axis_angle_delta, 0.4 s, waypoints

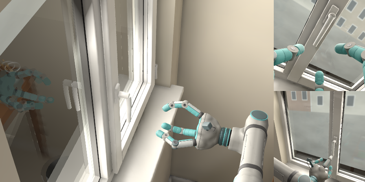R 514 -93 1324, 71 70 0, 70 -71 0, 76, tips 0 -47 179, 42 24 179, -42 24 179. Camera -334 446 2437, 64 -33 -69, -46 -89 -1

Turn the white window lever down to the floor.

position: -0.8 -0.8 0.0; rotation: 0.19 -0.28 0.94 0.2; gripper: 7.6; thumb: 0.0 -0.1 0.0; index: -0.1 0.0 0.0; middle: 0.1 0.0 0.0
